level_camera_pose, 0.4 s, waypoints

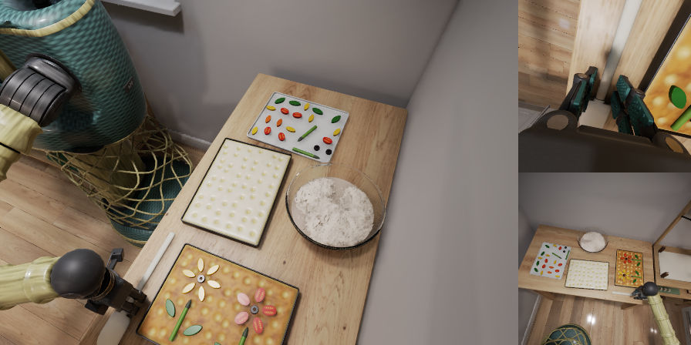R -352 779 153, 0 100 0, 93 0 -38, 35. Camera 802, -3 83 56, 100 4 0
R412695288500600500593500462035

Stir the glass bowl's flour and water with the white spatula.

R412696288500600500593499462035
